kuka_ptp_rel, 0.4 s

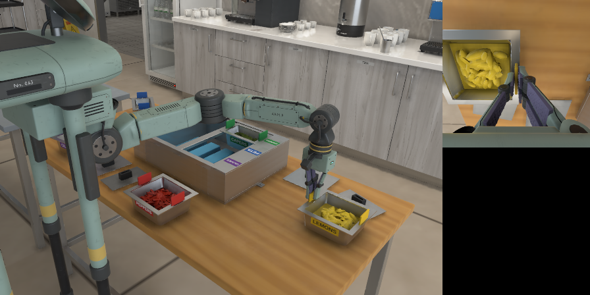R joints 13 97 88 66 -95 -94 -80, 667 -460 88, 0 0 -100, 0 100 0, 6. Torso joints 602. Base. Camera -293 -947 750, 66 60 -44, 68 -73 2

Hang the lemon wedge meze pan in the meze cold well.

PTP_REL {A1 0.00, A2 1.19, A3 0.77, A4 -0.08, A5 -1.37, A6 0.24, A7 0.07}
GRIP(0.0)
